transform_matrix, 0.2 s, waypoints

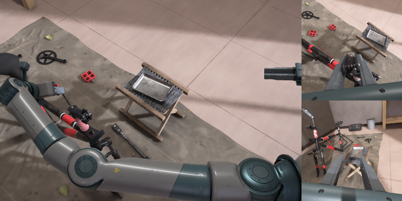R 650 -87 586, 33 91 -26, 85 -41 -33, 45. L 553 814 696, 58 -27 -77, -7 -96 28, 28. Camera -166 537 1596, 58 -7 -81, -11 -99 1
right matrix: 0.405 0.852 0.334 0.650 0.110 -0.407 0.907 -0.087 0.908 -0.330 -0.258 0.586; gripper: 0.045
left matrix: 0.812 -0.070 0.580 0.553 0.109 -0.958 -0.267 0.814 0.574 0.280 -0.770 0.696; gripper: 0.028

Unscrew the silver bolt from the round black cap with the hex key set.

right matrix: 0.404 0.852 0.333 0.649 0.109 -0.407 0.907 -0.087 0.908 -0.330 -0.257 0.586
left matrix: 0.800 -0.178 0.573 0.553 0.034 -0.940 -0.339 0.814 0.599 0.291 -0.746 0.696; gripper: 0.000
